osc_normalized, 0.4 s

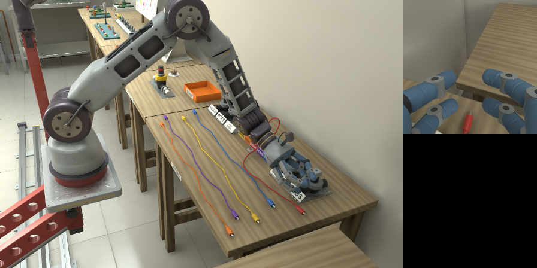R 849 -337 964, 30 -83 -47, -94 -35 0, 27, tips 18 -22 147, 18 22 147, -18 22 147, -18 -22 147. Base. Camera 240 -952 1602, 35 78 -51, 92 -40 2

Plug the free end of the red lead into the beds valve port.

[-0.011, -0.034, -0.034, -0.002, -0.002, 0.012, 0.57, 0.000, 0.000, 0.000, 0.000, 0.000, 0.000, 0.000, 0.000, 0.000, 0.000, 0.000, 0.000, 0.000, 0.000, 0.000]
